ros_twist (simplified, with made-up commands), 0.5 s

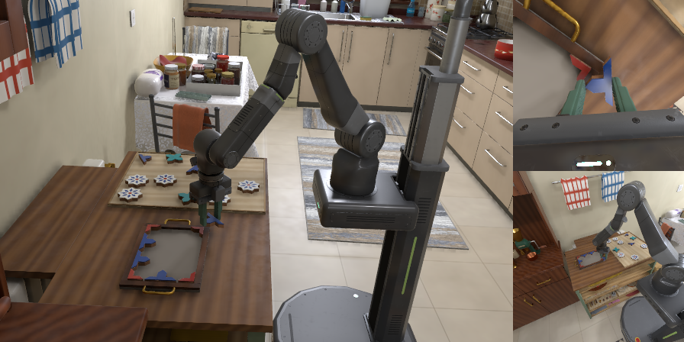R 506 229 57, 0 -1 -100, -77 -64 0, 38. Base. Camera 425 1395 787, -3 -90 -44, -100 1 5

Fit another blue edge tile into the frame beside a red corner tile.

twist: {linear: {x: 0.051, y: 0.188, z: -0.005}, angular: {x: 0.01, y: 0.00, z: -0.72}}
gripper: {position: 0.030}
cmd_vel: {linear: {x: 0.000, y: 0.000}, angular: {z: 0.000}}
